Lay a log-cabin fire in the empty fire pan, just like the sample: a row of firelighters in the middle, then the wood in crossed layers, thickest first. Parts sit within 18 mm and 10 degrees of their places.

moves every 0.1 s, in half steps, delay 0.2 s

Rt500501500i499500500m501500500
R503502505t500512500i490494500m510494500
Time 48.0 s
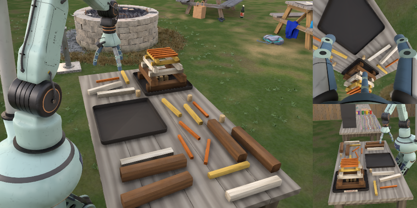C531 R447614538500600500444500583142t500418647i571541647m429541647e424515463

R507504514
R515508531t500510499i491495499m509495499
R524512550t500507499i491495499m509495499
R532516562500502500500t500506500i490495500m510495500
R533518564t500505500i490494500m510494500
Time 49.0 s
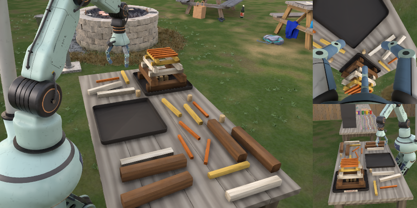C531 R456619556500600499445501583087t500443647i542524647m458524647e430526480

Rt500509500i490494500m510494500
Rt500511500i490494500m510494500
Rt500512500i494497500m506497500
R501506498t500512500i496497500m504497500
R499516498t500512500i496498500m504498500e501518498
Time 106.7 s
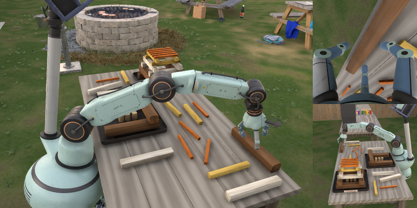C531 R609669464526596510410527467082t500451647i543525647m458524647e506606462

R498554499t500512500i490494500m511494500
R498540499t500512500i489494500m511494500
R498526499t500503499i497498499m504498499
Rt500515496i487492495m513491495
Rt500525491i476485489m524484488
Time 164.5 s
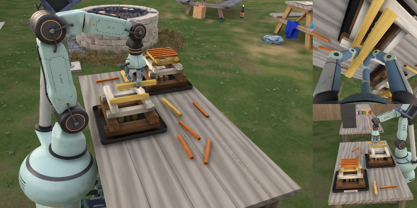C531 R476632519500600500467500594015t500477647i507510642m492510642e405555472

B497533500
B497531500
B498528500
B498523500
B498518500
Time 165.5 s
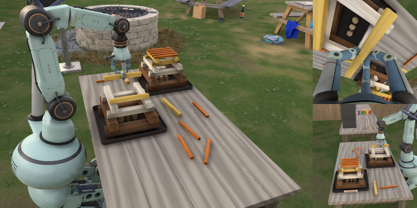C531 R458632541500600500467500594015t500477647i507510642m492510642e387555493

hold
hold
hold
R501526496500498500500
R502552494
R502556494
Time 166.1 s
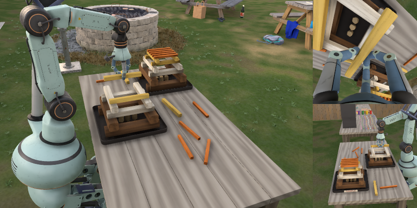C531 R458632540500600500467500594015t500477647i507510642m492510642e387555493

R501546498
R500532500
R500522500t500513494i498495498m501496498
R498512499t500509496i503498500m497498500
R500506500t500500498i511503503m489503503
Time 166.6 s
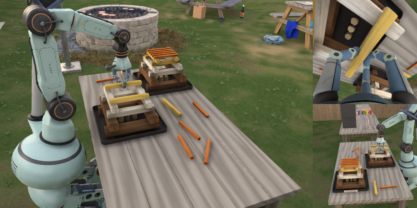C531 R459644539500600500466500594015t500477647i507510642m492510642e389555495

R500502500t500493499i518504504m484506504
Rt500493500i517506504m484505504
Rt500494500i512503502m488502502
Rt500498501i505501501m495500501
R500498500m499499500
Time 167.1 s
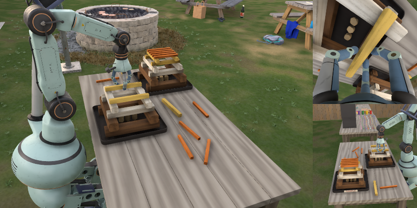C531 R458646539500600500466500594040t500471646i523515646m477516646e389555495

R500486500i500499500
R504474501t500499500i501500500m499501500
R517466505m499501500
R536464511500506500500
R565466521500520500500
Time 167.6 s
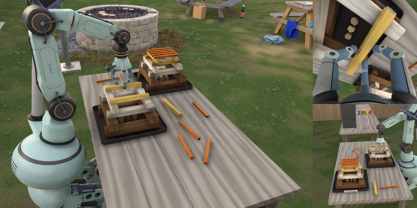C531 R459642539500600500466500594045t500470647i527515647m473515647e389555495

R588470527498534499500
R600484530498548501500
R602500530500560500500
R597518525501562498500
R595534523501562498500
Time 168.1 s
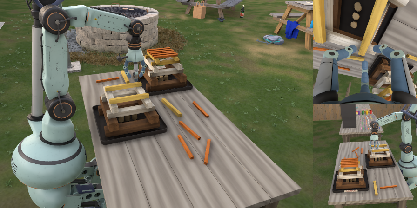C531 R480635546499600499495501600047t500469647i527516647m473516647e407557507

R592548520501562498500
R588558519501564498500
R581564513501564498500
R576570509501562498500
R570576508501560498500
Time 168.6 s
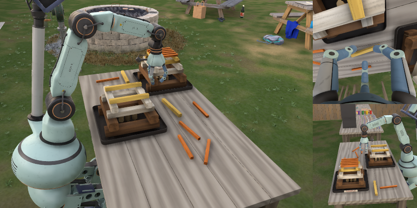C531 R505646551499600499552501586047t500469647i527516647m473516647e430566517

R564582506501558498500
R554584506501546498500
R542578505501530498500
R530558506501516498500
R515536504
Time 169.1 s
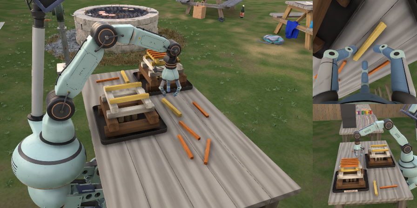C531 R522667553499600500586501550047t500469647i527516647m473516647e447579523

R506516502
hold
R500500500
hold
hold
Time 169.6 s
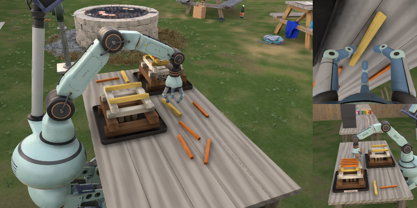C531 R525674554500600500589500547047t500469647i527516647m473516647e450581524

hold
R501520498500502500500
R502540499
R502550499
R500546500t500507500i494497500m505497500
R500532500t500513500i489494500m511494500
R500520500m511494500
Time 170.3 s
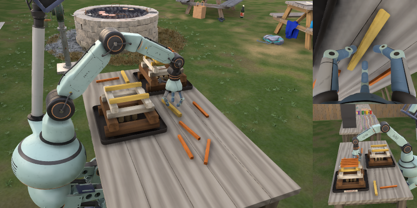C531 R526682554500600500589500546046t500469647i527515647m473516647e452584525

Rt500507497i491495496m509495496
R500504500t500515492i483489490m516489490
Rt500520488i479485485m520485486
Ri485486489m514487490
R500500500t500521489i489487491m511488491
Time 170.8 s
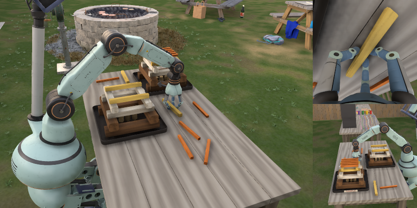C531 R526686554500600500589500546020t500478646i511511643m488511643e453585525

R500492500t500522489i491487493m509488493
R498480499t500523488i490486492m510487492
R489464493
R477450484
R465432476500502500500t500522489i492486492m509486492
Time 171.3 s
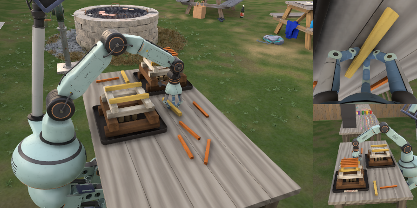C531 R525683554500600500589500546014t500478646i506510641m493510641e451583525

R458420472500506500500
R452414471500508500500t500521489i493486492m507486492
R450412470499508502500
R448412470499506502500i494485493m507486493
R446414468499506502500
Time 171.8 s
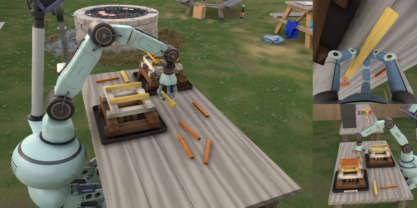C531 R515663547501600500591499542014t500478646i506510641m493509641e436569518

R444416467499508502500
R441418466499508502500
R435424465500508500500t500522489m506485493
R431434464500508500500
R429450463i495485493
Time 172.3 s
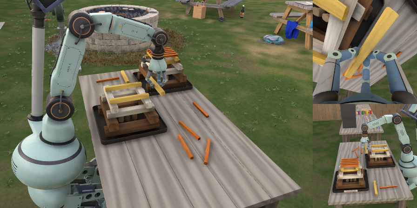C531 R499640538500600500593499536014t500477646i506509641m493509641e416560510

R432470466498502501500
R449490474
R469504486499502502500t500523488i496484494m505485494
R487506495
R497502497499500502500
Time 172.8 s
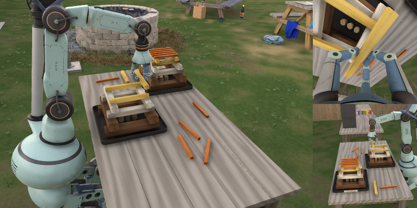C531 R483632529501600500595499533014t500477646i506509641m493509641e400556505

hold
Rt500521490i489489491m511489491
hold
hold
R501500502
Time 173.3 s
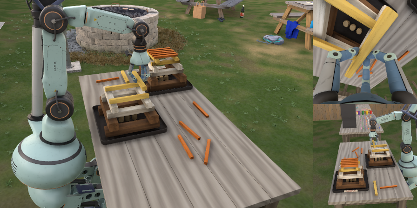C531 R482632529500600500595500532014t500477646i506509641m493509641e399556505

hold
Ri490488492m509489492
hold
hold
R498516499500498500500
R496530499500496500500
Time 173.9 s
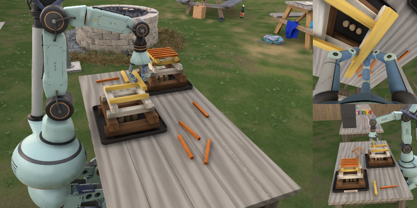C531 R482632529500600500595500532014t500478646i506509641m494509641e400556505

R498532499500496500500
R498526499
R500518500
R500510500t500516493i492492494m507492494
R500506500t500506498i497497498m503497498
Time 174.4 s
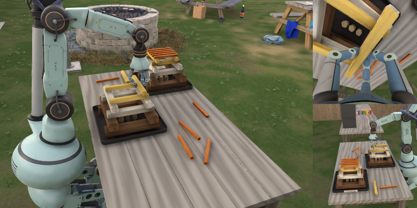C531 R481639529500600500594500535014t500478646i506509641m494509641e401556505

R500504500t500499500i501500500m499500500
Rt500497500i503501500m498501500
R500502500t500496499i504502500m496502500
Rt500493499i514505503m487505503
Rt500494500i515504504m485504504
